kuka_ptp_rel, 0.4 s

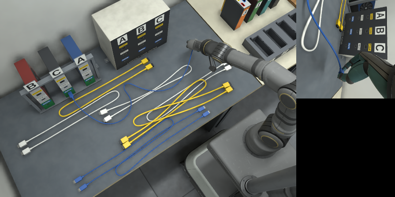R joints -18 5 -15 119 -28 4 -22, 546 4 89, 42 -49 -77, 77 64 1, 5, tips 14 27 104, 13 50 106, 6 38 52. Torso joints 443. Base. Camera 86 552 1127, 32 -21 -92, -56 -83 0

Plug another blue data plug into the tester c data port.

PTP_REL {A1 37.78, A2 4.99, A3 39.52, A4 -2.83, A5 37.07, A6 1.48, A7 -47.66}
GRIP(0.0)
SET_thumb({thumb_x -0.1, thumb_y 1.1, thumb_z -0.8})
SET_index({index_x -0.2, index_y -0.3, index_z -1.0})
